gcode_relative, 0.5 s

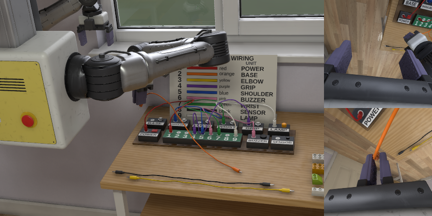R 455 -162 193, -13 10 -99, -61 -80 0, 11. L 506 -7 399, 0 0 -100, 0 -100 0, 94. Base. Camera -1072 -758 974, 85 28 -45, 27 -96 -9

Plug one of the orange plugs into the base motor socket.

T1 G91 G1 X100.3 Y7.1 Z-14.0 A-17.3 B-22.6 C31.6 S0.3
